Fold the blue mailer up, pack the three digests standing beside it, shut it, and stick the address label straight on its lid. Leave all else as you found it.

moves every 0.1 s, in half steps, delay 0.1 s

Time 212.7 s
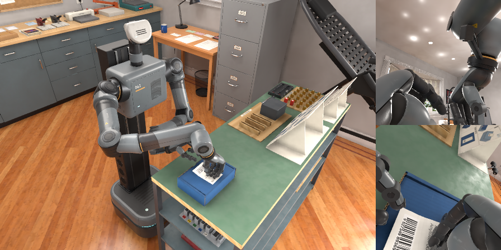C536 R528714454483598489583520552000t515538623i524548623m506548623r487552621e429670450 L513704473574531440445579472005t517469624i525439625m506456574r487460567e500721578

L493488521
L498496506
hold
hold
hold
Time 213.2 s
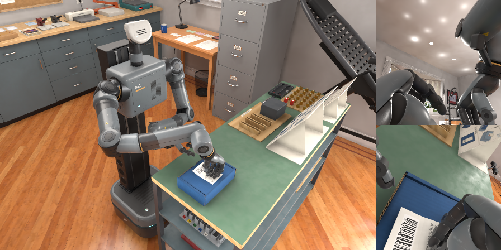C536 R528714454483598489583520552000t515538623i524548623m506548623r487552621e429670450 L512702476574530440445579472005t517469624i525439625m506456574r487460567e500722580

hold
R478516514 L516494514
R463516530 L531486527
R453516539 L537484534
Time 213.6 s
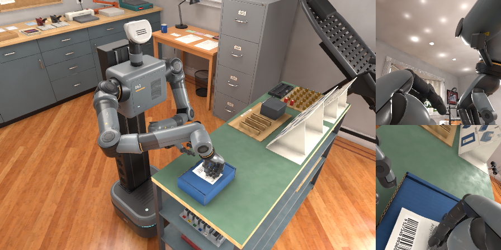C536 R527714455483598488583520552000t515538623i524548623m506548623r487552621e428670449 L513701477574530440445579472005t517469624i525439625m506456574r487460567e501722581

R457516540 L537482534
R476514538 L539482534e530496536
R501514534t500502499 L538484532
R521512518 L540484532
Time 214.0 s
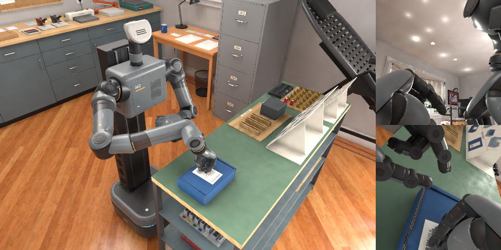C536 R519714463483598488583520552000t515537623i524547622m506548623r487552621e421671448 L522697485574530440445579473005t517469624i525439625m506456574r487460567e508722591

R535512497i500505502 L539484534
R540510475 L539484534
R540510463 L538486532
R531510458 L538484530
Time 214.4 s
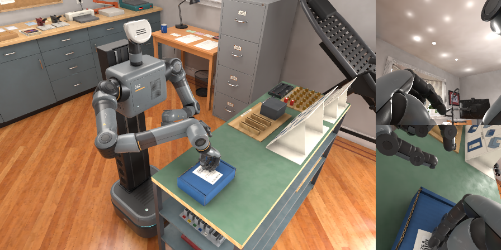C536 R526714462483598489583521552000t515537622i524547622m506547623r487551621e429671450 L530693493574531439445579473005t517469624i525439625m506456574r487460567e512721599

R517512457 L535486527e523490533
R494512454 L521492518
R473512455 L509498505
R459514465e462494487
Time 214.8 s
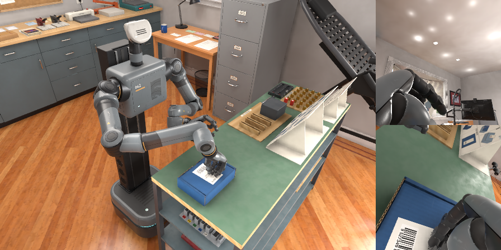C536 R529714455483598489583520552000t515537622i524549623m506549623r487552621e429670450 L536690498574530440445579472005t517469624i525439625m506456574r487460567e515719604

R456516481e460498488
R453516503e454504491 L499500496
R454516524t501503500
R454516535
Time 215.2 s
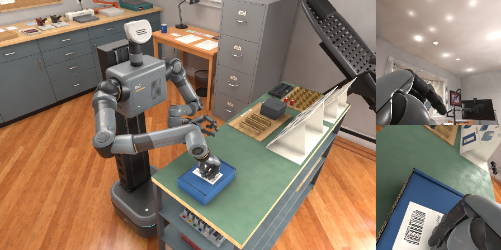C536 R522714452483598489583520552000t515538622i524549623m506549623r487552621e423669448 L536690498574531440445579472005t517469624i525439625m506456574r487460567e515719604

R459516535
R471514522
R486514510
hold
